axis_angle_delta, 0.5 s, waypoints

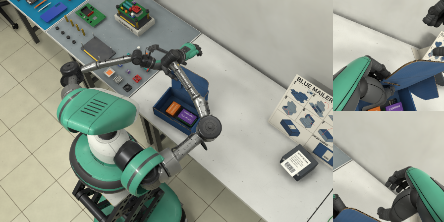R 581 63 314, 23 2 -97, 96 12 24, 49, tips 15 15 124, 21 79 126, 4 79 125, -12 80 122, -28 82 109. L 520 88 188, -10 -92 -38, -95 -2 31, 4, tips 15 -39 123, 21 -56 124, 4 -60 124, -12 -62 121, -27 -63 108. Base. Camera -170 -664 1699, 30 38 -87, 70 -71 -7

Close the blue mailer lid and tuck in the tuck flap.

right position: -0.2 0.7 -2.6; rotation: 1.00 -0.06 0.02 0.2; gripper: 4.9; thumb: -0.1 0.0 0.0; index: 0.0 0.1 0.0; middle: 0.0 0.1 0.0; little: 0.0 0.1 0.0
left position: -0.3 -0.1 -0.5; rotation: 0.01 -1.00 -0.10 0.7; gripper: 0.0; thumb: 0.4 -2.5 -1.2; index: -0.1 1.3 -0.5; middle: 0.0 1.1 -0.6; ring: 0.1 0.4 -0.2; little: 0.0 0.1 0.0
base: 0.0 0.0 0.0
